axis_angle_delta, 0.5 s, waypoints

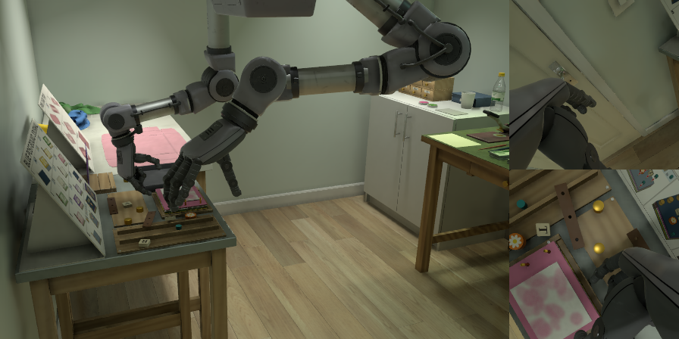R 216 -318 72, -76 -18 -63, 55 34 -76, 45, tips 15 8 120, 25 91 126, 5 44 74, -11 40 66, -27 37 59. L 217 314 266, 0 0 -100, -100 0 0, 96, tips 15 12 123, 26 -105 124, 5 -106 125, -16 -106 122, -40 -102 103. Base. Camera 412 1089 595, -33 -88 -33, -94 35 0

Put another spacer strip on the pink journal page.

right position: 0.1 2.3 -0.8; rotation: 0.44 0.00 0.90 37.2; gripper: 2.4; thumb: 0.0 1.3 -1.2; index: -0.2 -1.7 -1.6; middle: 0.0 0.0 0.0; ring: 0.0 0.0 0.0; little: 0.0 0.0 0.0
left position: 0.0 0.0 0.0
base: 0.0 0.0 0.0
